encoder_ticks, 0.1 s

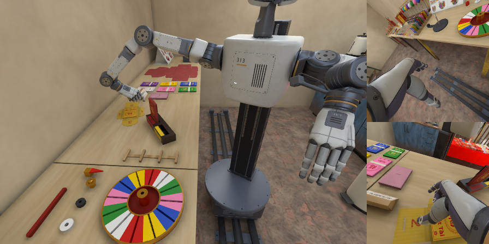R joints -46 115 -21 63 -33 92 30, 218 -664 51, -39 -16 -91, -41 91 2, 54, tips 15 -1 125, 15 94 125, 6 43 74, -10 40 66, -22 39 59. L joints 64 73 -49 140 64 -88 61, 429 259 192, 0 -1 -100, -100 0 0, 96, tips 15 12 123, 21 -104 125, 4 -106 125, -12 -107 121, -28 -103 103. Torso joints 616. Base. Camera 869 191 525, -68 -50 -54, -58 82 -4
1526,3360,1813,2769,1670,3098,2392,54,15,-1,125,15,94,125,6,43,74,-10,40,66,-22,39,59,2774,2878,1488,3639,2779,1045,2743,96,15,12,123,21,-104,125,4,-106,125,-12,-107,121,-28,-103,103,616,0,0,2048

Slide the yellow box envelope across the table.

1458,3383,1862,2762,1619,3081,2340,54,15,0,125,15,94,126,6,43,74,-10,40,66,-21,39,59,2774,2879,1489,3639,2779,1045,2743,96,15,12,123,21,-106,124,4,-106,125,-12,-107,121,-28,-106,102,616,0,0,2048
